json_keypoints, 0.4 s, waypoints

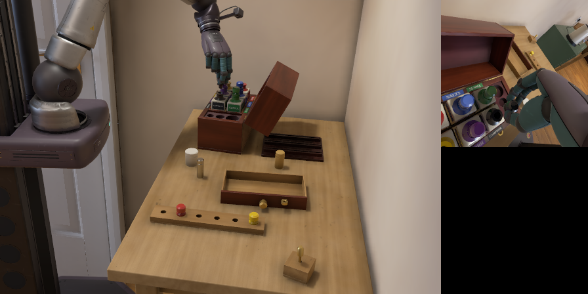R 459 248 197, 1 -2 -100, 37 -93 2, 14, tips 15 31 124, 24 60 125, 6 61 125, -10 42 56, -22 42 51. Base. Camera 443 -1123 667, 1 89 -45, 100 0 3
{"arm": {"points": [457.3, 250.0, 317.4, 452.3, 264.1, 197.1, 464.8, 232.2, 197.8], "thumb": [15.3, 31.4, 124.2], "index": [23.9, 60.2, 125.3], "middle": [5.8, 61.2, 125.0], "ring": [-10.1, 42.3, 56.3], "little": [-21.7, 41.5, 51.3]}, "base": [0.0, 0.0, 0.000]}

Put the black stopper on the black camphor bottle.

{"arm": {"points": [456.5, 262.7, 304.5, 454.1, 270.5, 184.4, 461.4, 251.9, 184.7], "thumb": [16.2, 44.8, 119.9], "index": [22.4, 53.4, 123.0], "middle": [6.3, 54.4, 122.2], "ring": [-10.6, 41.9, 56.7], "little": [-21.1, 40.7, 52.0]}, "base": [0.1, 0.0, 0.000]}
